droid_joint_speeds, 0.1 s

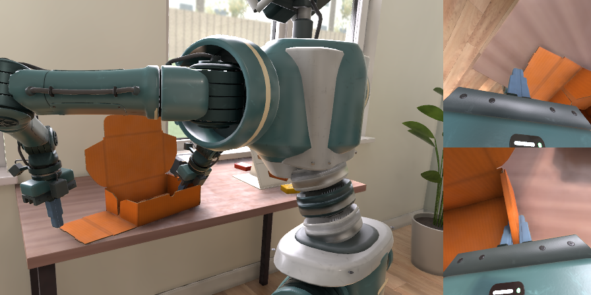R joints 85 31 -120 109 -145 62 -77, 488 -119 23, 56 0 -83, -1 -100 -1, 9. L joints 90 51 -114 86 99 -62 45, 493 290 44, 0 -13 -99, 22 -97 13, 0. Torso joints 345. Base. Camera -316 641 410, 63 -75 -20, -76 -65 4

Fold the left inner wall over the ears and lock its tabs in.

[-0.03, 0.09, 0.02, 0.02, -0.06, -0.13, 0.04, 1.00, -0.15, -0.09, 0.01, -0.12, -0.03, 0.11, -0.06, 1.00, 0.000, 0.000, 0.000, 0.00]
